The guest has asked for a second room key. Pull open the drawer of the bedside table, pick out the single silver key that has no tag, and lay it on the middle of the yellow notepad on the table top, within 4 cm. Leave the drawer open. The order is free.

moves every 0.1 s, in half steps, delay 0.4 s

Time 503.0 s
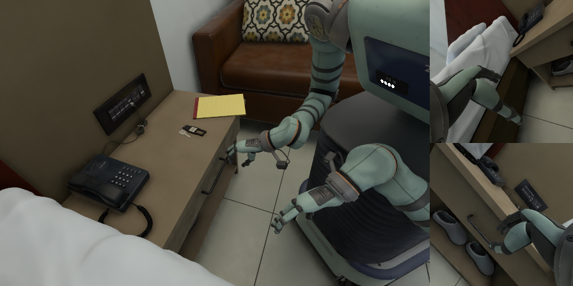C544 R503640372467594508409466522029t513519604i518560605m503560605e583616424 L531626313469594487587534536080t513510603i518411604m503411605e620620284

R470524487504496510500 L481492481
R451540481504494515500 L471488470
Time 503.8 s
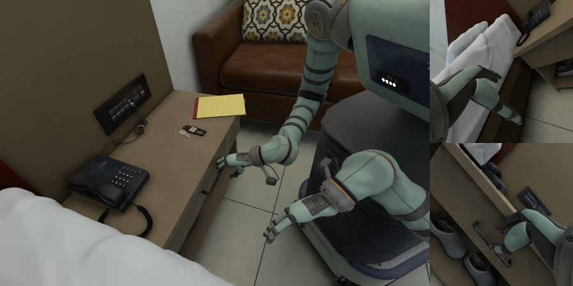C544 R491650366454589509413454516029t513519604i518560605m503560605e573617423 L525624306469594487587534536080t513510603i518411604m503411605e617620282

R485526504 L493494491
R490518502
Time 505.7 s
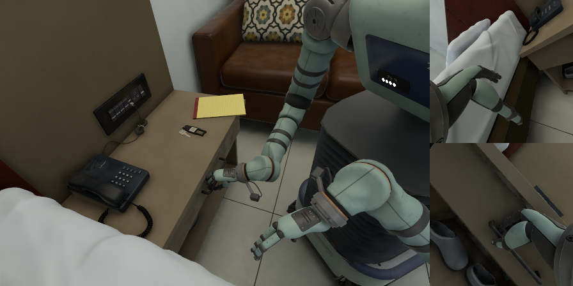C544 R480664365450586508415449513007t513528604i518549606m504546605e561618420 L519621299468594487587534536080t513510603i518411604m503411605e611620278

Rt501512496i499489497m500496498
Rt503522489i499481492m500493495
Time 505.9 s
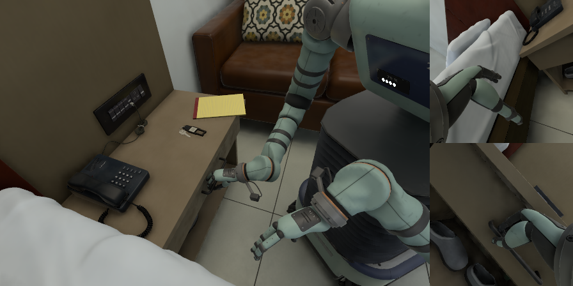C544 R480664365450586508415449513003t513531605i518548606m504544605e561618420 L519621299468594487587534536080t513510603i518411604m503411605e611620278

Rt504529484i498477489m500490494
Ri499479489
Rt503525486
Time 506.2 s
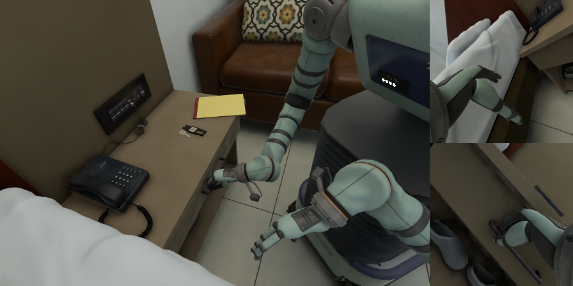C544 R480664365450586508415449513001t513532605i518549605m504543605e561618420 L519621299469594487587534536080t513510603i518411604m503411605e611620278

Rm502495497
hold
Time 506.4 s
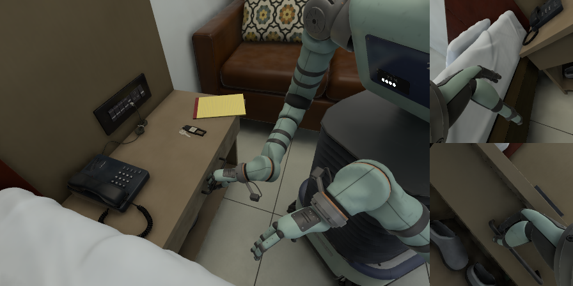C544 R480664365450586508415449513000t513534604i517546605m504542605e561618420 L519621299469594487587534536080t513510603i518411604m503411605e611620278

hold
R503488495e476496512
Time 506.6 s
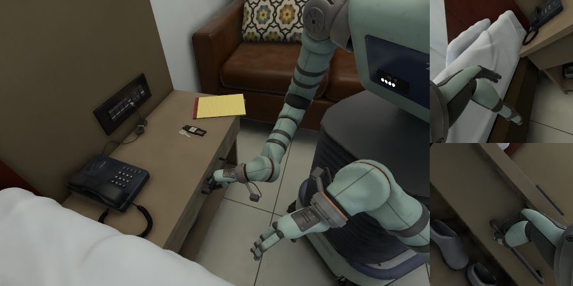C544 R480665365450586508415449513000t514536603i517545605m502539603e561618420 L519622299469594487587534536080t513510603i518411604m503411605e611620278

Re436486532 Le493498491
Re411476538
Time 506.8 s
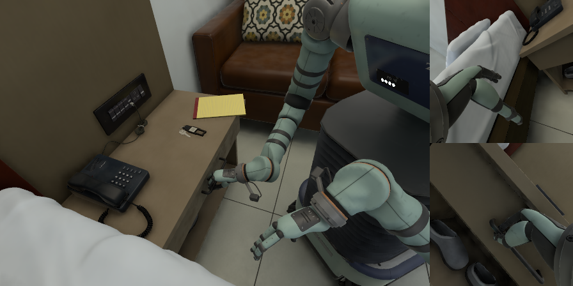C544 R480665365450586508415449513000t514536603i518545605m503539603e561618420 L519621299469594487587534536080t513510603i518411604m503411605e611620278

Re403470529
Rt500524487m499495498e404466519
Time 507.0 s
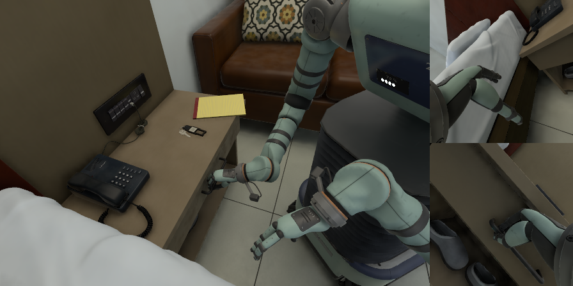C544 R480665365450586508415449513000t515536603i518545605m504539603e561618420 L519621299469594487587534536080t513510603i518411604m503411605e611620278

Re404462509
Re407460499
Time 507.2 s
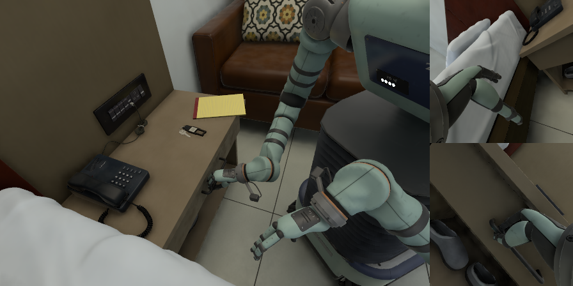C544 R480665365450586508415449514000t515536603i518545605m505539603e555617423 L519621299468594487587534536080t513510603i518411604m503411605e611620278

R503490495e409458490
Re412456479
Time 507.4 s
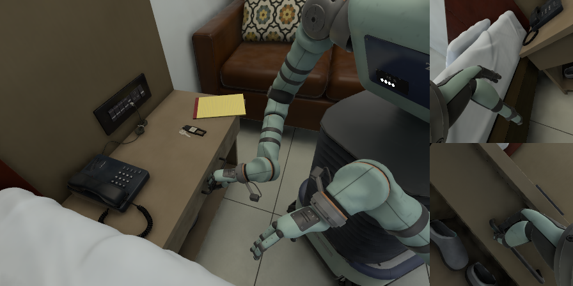C544 R480665365450586508415449513000t515536603i518545605m505539603e544614426 L518621299468594487587534536080t513510603i518411604m503411605e610620277

R511488492500500498500t501525486i498479489m502495497e434464478
R524488486497500496500e469484483
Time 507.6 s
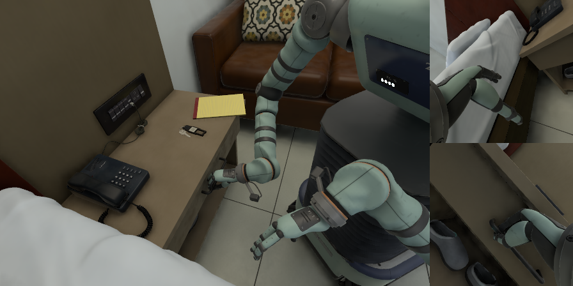C544 R480665365450586508415449513000t514536603i518545605m503539603e534610427 L519621299469594487587534536080t513510603i518411604m503411605e611620277

R545488477497498492500e500504490
R565486465496498488500t503524486i498478489m499492495e519518491
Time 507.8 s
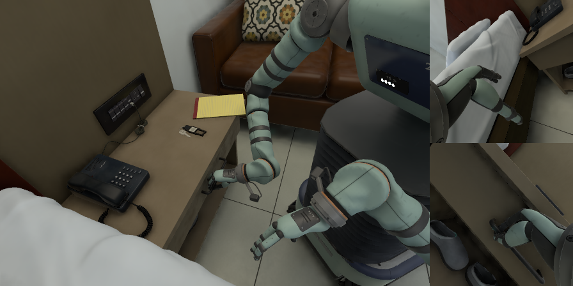C544 R480665365449586508415449513000t514537603i518545605m503538603e525606425 L519621299469594487587534536080t513510603i518411604m503411605e611620277

R575486460494500487500e528526487
R580488457492500487500e534530486
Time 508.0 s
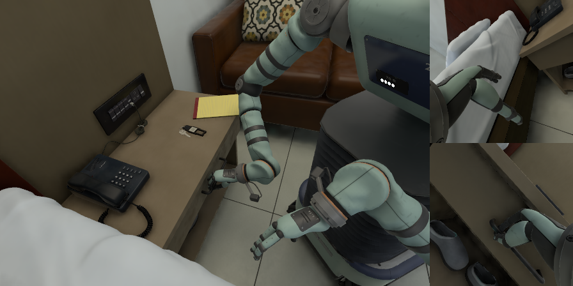C544 R480665365450586508415449514000t514537603i518546605m503539604e517601423 L518622299469594487587534536080t513510603i518411604m503411605e610620277

R584488456492498487500e538530484
R586486456494498487500e542530481
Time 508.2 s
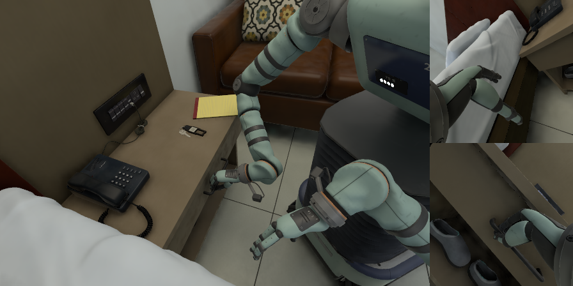C544 R484665364452587507414452514000t515538602i518546605m507540604e517601422 L518622299469594487587534536080t513510603i518411604m503411605e610620277

R584486456494498485500e543530479
R584486456494498485500e545528477
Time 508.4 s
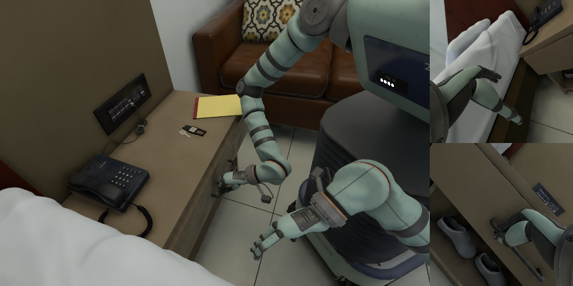C544 R491665361457590505411456515000t514539602i518547606m502539604e520604421 L519622299469594487587534536080t513510603i518411604m503411605e611620277

R584488456494498489500e548528472
R584488456495500493500e554530469
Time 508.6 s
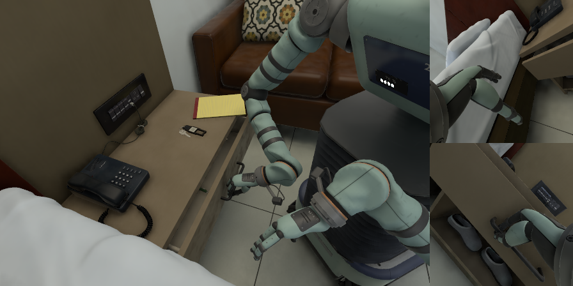C544 R499665357461592503409461516000t514539602i518547606m502539604e524607420 L519622299469594487587534536080t513510603i518411604m503411605e611620277

R577486460e552526470
R562486468
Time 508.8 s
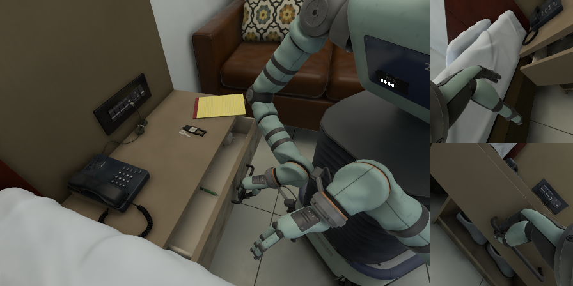C544 R508665354467594501407467517000t514539602i518547606m502539604e529610419 L519622299469594487587534536080t513510603i518411604m503411605e611620277

R551488474
R543488477
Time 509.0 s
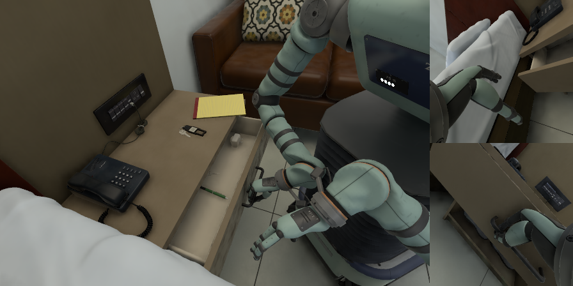C544 R516665350471596499406471517000t514539602i518547606m502539604e534613417 L518621299469594487587534536080t513510603i518411604m503411605e611620277

R533486481
hold
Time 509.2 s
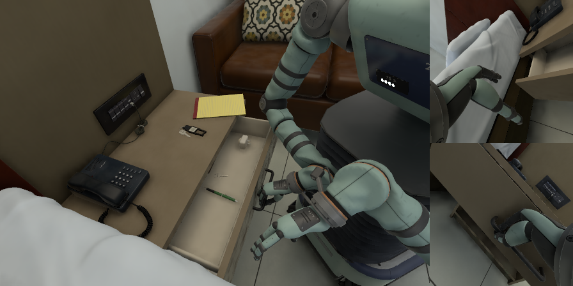C544 R524665347472596499405473518000t514539602i518547606m502539604e540616414 L519622299469594487587534536080t513510603i518411604m503411605e611620277

hold
hold
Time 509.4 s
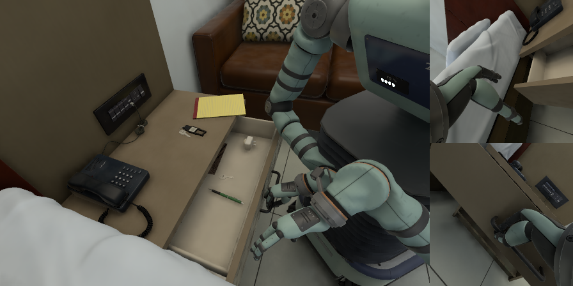C544 R529665345472596499405473518000t514539602i518547606m502539604e544617412 L519621299469594487587534536080t513510603i518411604m503411605e611620277

R505492495t501512494i499488495m501496498
R504496497t500499500i500499500m500499500
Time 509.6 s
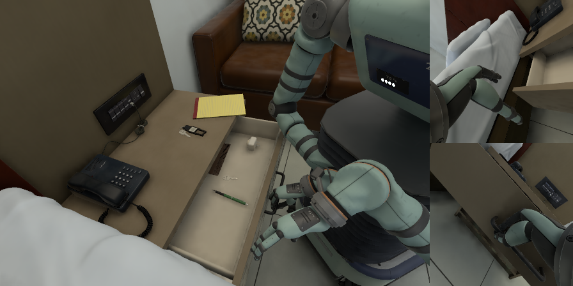C544 R532665344472596499405473518000t514539602i518547606m502539604e546618411 L519622299469594487587534536080t513510603i518411604m503411605e611620277

Ri500501500m500501500
Rt500498500i500501500m500502500
Rt500498500i500501499m500503499
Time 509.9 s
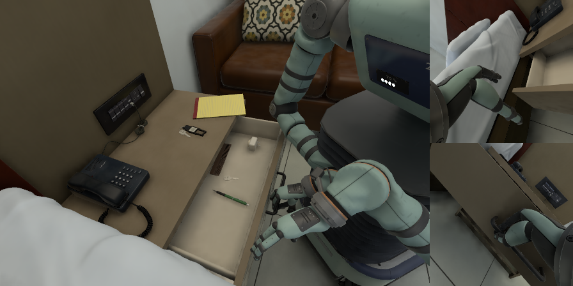C544 R532665344473596499405473518000t514539602i518547606m502539604e546618411 L519622299469594487587534536080t513510603i518411604m503411605e611620277

Rt500497500i500501499m500503499e479498493
R504486497t500495500i500503499m499505499
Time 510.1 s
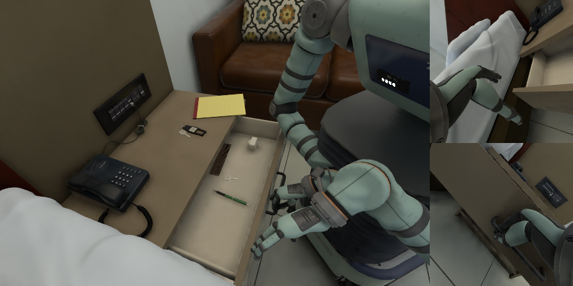C544 R532665344472596498405473518000t514539602i518548606m502539604e546618411 L519621299468594487587534536080t513510603i518411604m503411605e611620277

R504464497t500488501i500508499m498516500
R506450499t499487502i499510499m500516500e507500505
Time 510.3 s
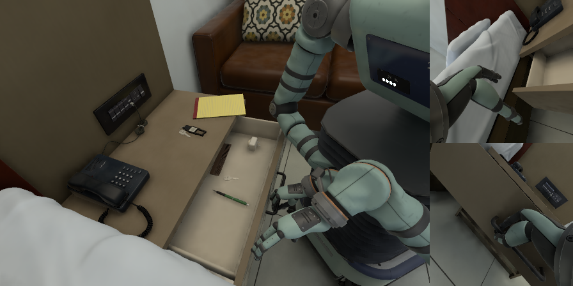C544 R532665343472596498405473518000t514538602i518550606m502541604e546618411 L519622299469594487587534536080t513510603i518411604m503411605e611620277

R504442497t499489502i499507499m503515499e505498503
R500454500t499493501i500502500m504514498e500498502
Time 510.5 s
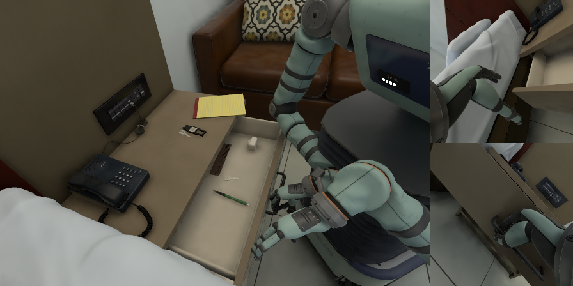C544 R532665343473596498405473518000t514537602i518551606m502542604e544618410 L519622299469594487587534536080t513510603i518411604m503411605e611620277

Ri500498501m503514500e496500501 L500500500
Ri500496500m503512499
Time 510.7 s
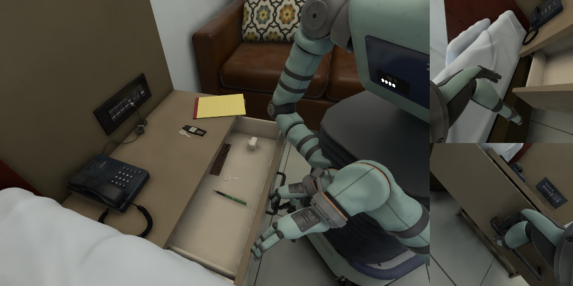C544 R533663343473596498405474518007t514533602i518556606m500549606e545618410 L519622299469594487587534536080t513510603i518411604m503411605e610620277

Ri500497500m502512501
Rm502512502
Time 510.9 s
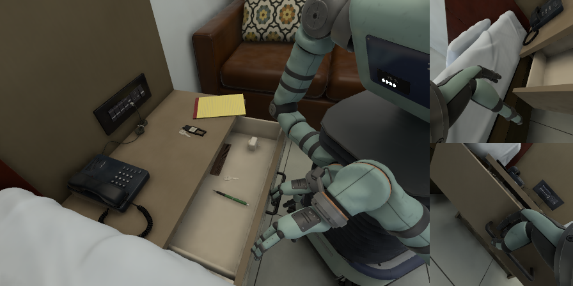C544 R534659343472596498405473518017t513526603i518560605m501552604e546618410 L519621299468594487587534536080t513510603i518411604m503411605e610620277

R492490501 L500490502
R490474502500498500500m501512502e495474505 L500474500498500502500e500478498
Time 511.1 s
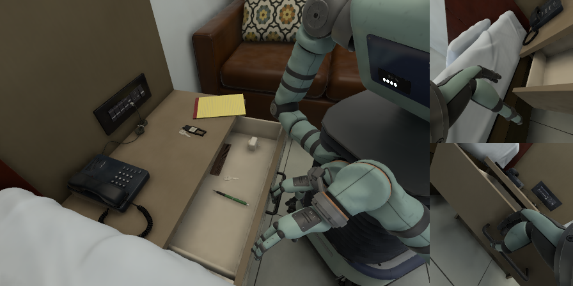C544 R534655343472596498405473518024t513522604i518561605m504556603e547618410 L519622299468594487587534536080t513510603i518411604m503411605e610620277

R490456502m500511501e499448506 L500456500e503450493
R492442501m499511501e511434508 L502442502500500502500e505434493
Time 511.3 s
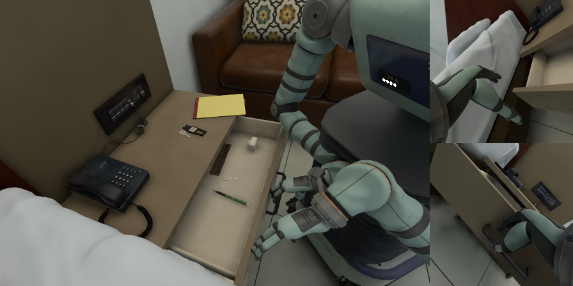C544 R534655343472596498406473518024t513521604i518559605m505557603e547619410 L519622299468594487587534536080t513510603i518411604m503411605e610620277

R496442503m500509501e528440512 L502444502e504436497
R496450503m500506501e532446511 L500452502e504440497
